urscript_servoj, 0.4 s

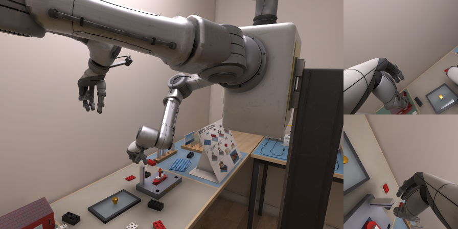R joints 76 12 -113 99 40 -98 106, 549 -6 951, 4 -56 -83, 100 4 2, 28, tips 15 29 135, 25 72 135, 7 73 135, -11 44 71. L joints 75 81 -64 123 -111 68 -121, 543 241 1249, 0 0 -100, -100 10 0, 47, tips 13 -19 134, 26 -82 136, 7 -83 136, -11 -43 71. Torso joints 918. Base. Camera -82 701 1387, 54 -82 -21, -83 -55 2
servoj([1.3348, 0.2061, -1.9809, 1.7204, 0.6986, -1.7173, 1.8487]) # right
rq_move(186) # right
set_thumb([0.015, 0.029, 0.135]) # right
set_index([0.025, 0.072, 0.135]) # right
set_middle([0.007, 0.073, 0.135]) # right
set_ring([-0.011, 0.044, 0.071]) # right
servoj([1.3147, 1.4129, -1.1160, 2.1428, -1.9290, 1.1955, -2.1061]) # left
rq_move(139) # left
set_thumb([0.013, -0.019, 0.134]) # left
set_index([0.026, -0.082, 0.136]) # left
set_middle([0.007, -0.083, 0.136]) # left
set_ring([-0.011, -0.043, 0.071]) # left
set_torso([0.918])
set_base([0.000, 0.000, 0.0000])

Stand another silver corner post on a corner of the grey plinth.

servoj([1.3504, 0.2173, -1.9614, 1.7468, 0.7131, -1.7389, 1.8421]) # right
rq_move(180) # right
set_thumb([0.015, 0.027, 0.134]) # right
set_index([0.025, 0.074, 0.135]) # right
set_middle([0.007, 0.075, 0.135]) # right
set_middle([0.007, -0.084, 0.136]) # left
set_base([0.000, 0.000, -0.0003])
